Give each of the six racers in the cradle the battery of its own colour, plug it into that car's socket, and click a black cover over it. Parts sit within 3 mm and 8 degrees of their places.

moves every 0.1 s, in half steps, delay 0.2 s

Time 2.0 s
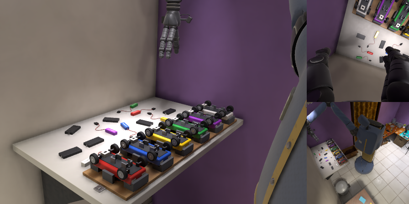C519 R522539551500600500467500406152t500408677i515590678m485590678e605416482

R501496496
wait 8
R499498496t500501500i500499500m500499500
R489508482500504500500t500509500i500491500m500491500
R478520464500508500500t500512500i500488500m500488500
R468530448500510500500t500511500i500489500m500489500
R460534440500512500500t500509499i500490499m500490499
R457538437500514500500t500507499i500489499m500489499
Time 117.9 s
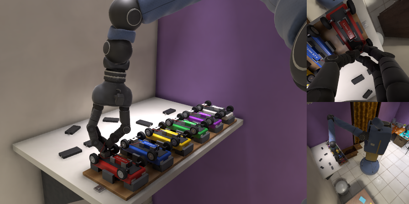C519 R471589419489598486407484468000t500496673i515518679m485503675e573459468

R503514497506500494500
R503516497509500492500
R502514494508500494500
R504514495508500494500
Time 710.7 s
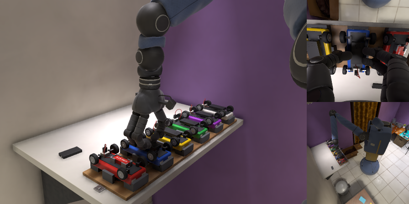C519 R501594429500600500438500421024t500474658i515521660m485521659e585447462

R502500499t500504499i500496499m500497499
R502498499t500500499i500499500m500500499
Rt500498500i500501500m500502500
R501498496t500497500i500503500m500503500
R501494496t500495500i500505500m500505500
R501490498t500492500i500510500m500509500
R502476499t500494500i500509500m500508501
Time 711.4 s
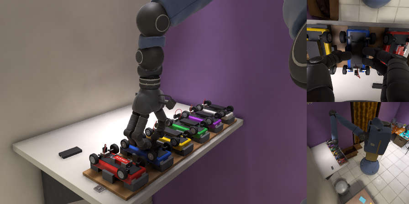C519 R501594429500600500438500421029t500471658i515523660m485524659e585447462

R499464498502498501500m500506501
R484454499500488500500m500503501
R461452503500476500500
R431468508500458500500
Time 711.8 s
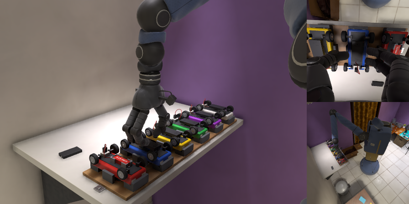C519 R499587429500600500441500419044t500465658i515532660m485531660e586443460

R406486513500442500500t500501500m500501500e423526518
R395500514498434499500e410532521
R398500513500434500500e417548525
R407500509499440502500e428550522
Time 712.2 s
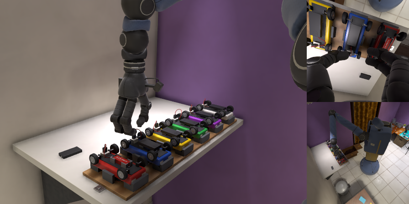C519 R484583431500600500470500405044t500466658i515532660m485532660e572446462

R418498508501446502500e434532511
R424496510501450502500e432512498
R424496508501450502500e433502492
R424498508499452502500e431494485
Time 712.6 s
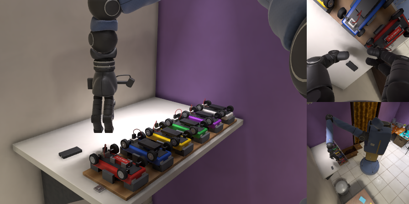C519 R465583434501600500513500401043t500466658i515532660m485533660e557452464

R424502510499452502500
R426510511499450502500
R428516509501450504500
R446538506501456504500
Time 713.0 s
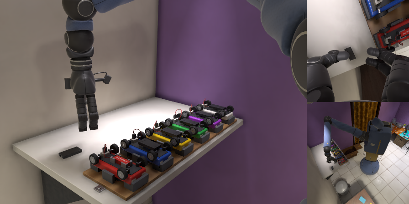C519 R446584437502600500552499414043t500466658i515532660m485533660e540449459

R467558505499466502500
R489558503499478502500
R498542499501488502500
R503520497
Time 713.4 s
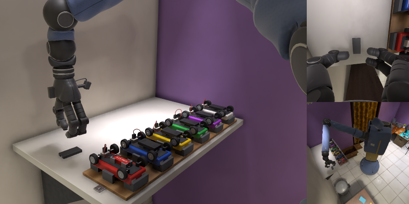C519 R437594438502600500571499430043t500466658i515532660m485533660e528451457

hold
R504496499499500502500
hold
R502498499
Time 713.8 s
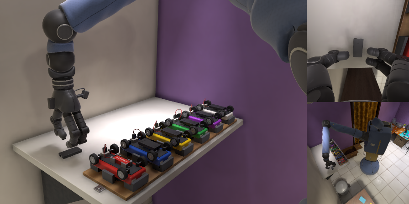C519 R437598438501600500574500432043t500466658i515532660m485533660e528453457

hold
hold
R502518501
R504538501500502500500
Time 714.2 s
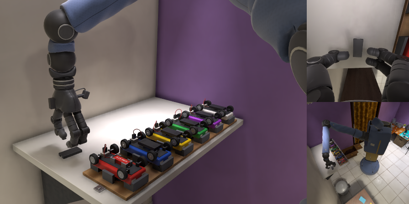C519 R437598438500600500574500432043t500466658i515532660m485533660e528453457

R504544501
R502536499
R504520499
hold
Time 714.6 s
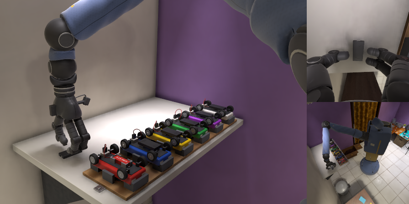C519 R437606439501600500573499432043t500466658i515532660m485533660e524457458

hold
hold
Rt500505500i500496500m500496500
Rt500506500i500495500m500495500
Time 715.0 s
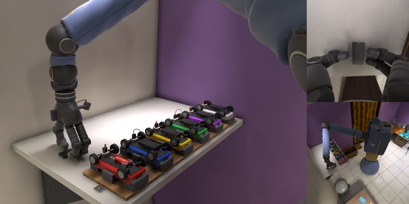C519 R437608439500600500573500432043t500466658i515532660m485533660e525458458

hold
Rt500503500i500495500m500495500
Rt500502500i500495500m500495500
Rt500502500i500495500m500495500
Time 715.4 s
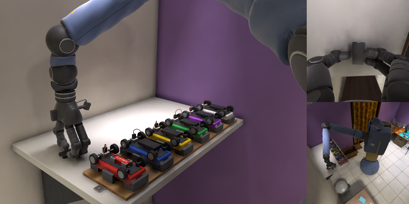C519 R437608439500600500573500432033t500472658i515527660m485528660e525458458

Rt500502500i500495500m500495500
Rt500503500i500495500m500495500
Rt500499500i500495500m500495500
Rt500500499i500500499m500499499
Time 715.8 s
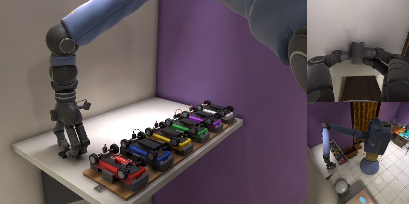C519 R437608439500600500573500432026t500474659i515522660m485522660e525458458

Rt500502499i500499499m500499499
hold
R503492497t500505499i500498500m500498500
R506472495500504500500
R511446491500510500500i500497499
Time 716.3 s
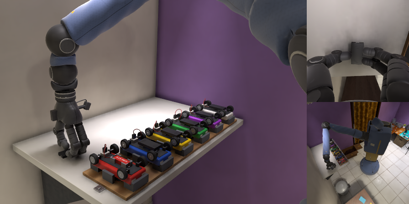C519 R437608439500600500573500432025t500473658i515521660m485522660e525458458

R527422479502524501500t500504499i500496499m500496499
R544410465502538501500i500495498m500495498
R557412457500550500500t500505498
R565420451499558498500
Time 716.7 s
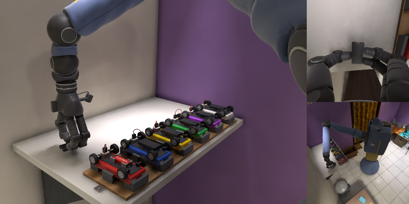C519 R441596436500600500564501423024t500475659i515521660m485521660e535453460

R574438443499568498500t500507497i500494498m500495498e563496513
R584456438501576498500
R589476435501578496500
R589494435499580496500
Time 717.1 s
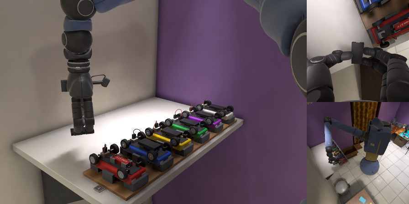C519 R456581425499600500524501403024t500474659i515521660m485521660e551452463

R587506434499578498500
R587512434499578498500
R576514444499566498500e524518509
R556516459499548498500
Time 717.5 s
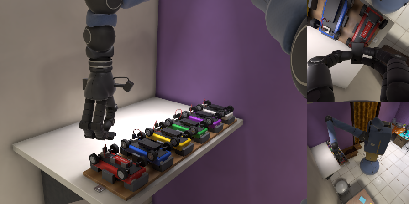C519 R476581410499600501460500408024t500474659i515521661m485521661e560457467

R533514474499528498500
R514506488499512498500
hold
hold
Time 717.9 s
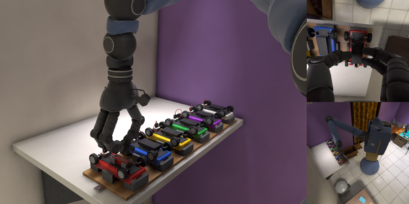C519 R484584405499600500439500420024t500474659i515521661m485521661e562459468

hold
R498512501
R494528505
R494532505
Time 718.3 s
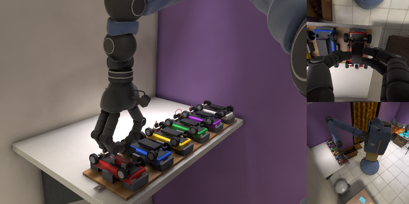C519 R484584405500600500439500421024t500474659i515521661m485521661e561459468

R498524501
R501514498
R501508496
R501504498
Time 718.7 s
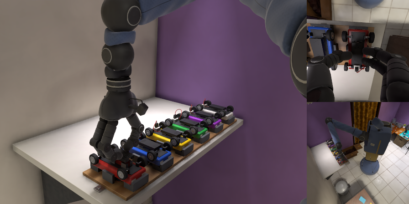C519 R483591406500600500439500421024t500474659i515521661m485521661e559464469

R501502498
R501500498
hold
hold
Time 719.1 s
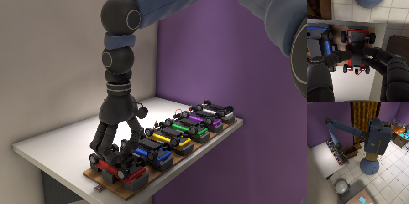C519 R482592406500600500439500420024t500474659i515521660m485521661e559465470

R501494498
R501490498
R503492497
R506496495
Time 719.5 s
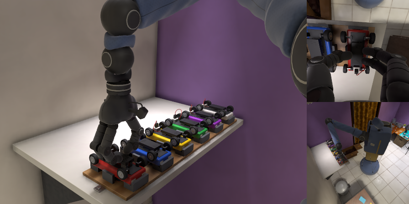C519 R482592406500600500439500420024t500474659i515521661m485521661e559464469

hold
R503502497
R501504496
hold
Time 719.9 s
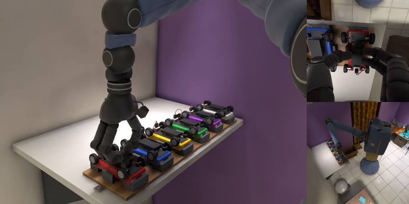C519 R483592406500600500439500421024t500474659i515521661m485521660e559464469

R501500498
hold
hold
hold
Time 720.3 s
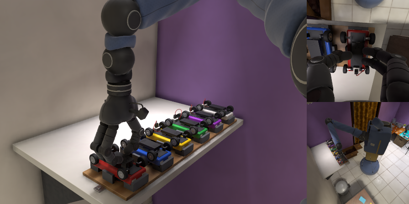C519 R483592406500600500439500420024t500474659i515521661m485521661e559465470

R503504497
R503510497
R502512499
R502514499
R502518499
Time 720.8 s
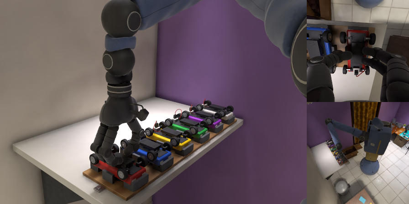C519 R483593406500600500439500420024t500474659i515521660m485521660e558466470

R502518499
R502518499
R502516499
R502508499
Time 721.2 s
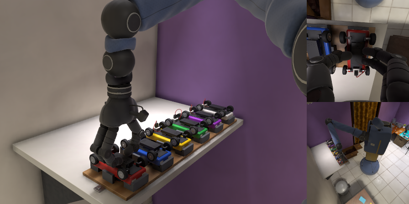C519 R483594405500600500439500420025t500474658i515521659m485521659e558466470

R502498499
R502498499
Ri500494498m500494498
R503498497
hold
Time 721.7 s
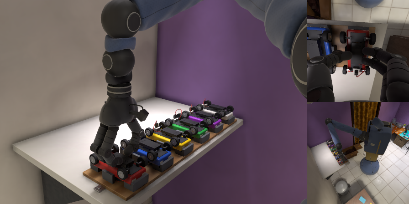C519 R483593406500600500439500420024t500474659i515521660m485521660e558466470

Rt500506497i500495498m500495498
R503496497t500502499i500498499m500498499
R501494496t500499500i500501500m500501500
R501494498t500498500i500502500m500503500
R501494498t500496500i500504500m500504500
R501494498t500492500i500510500m500509500
R501490496t500489504i500517507m500516507
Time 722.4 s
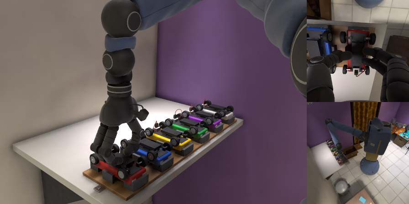C519 R483593406500600500439500421026t500473659i515522660m485522660e559465470

R501478498t500485513i500519516m500518516
R501462498t500483517i500516515m500517515
R502444501
R502432507i500508504m500508504
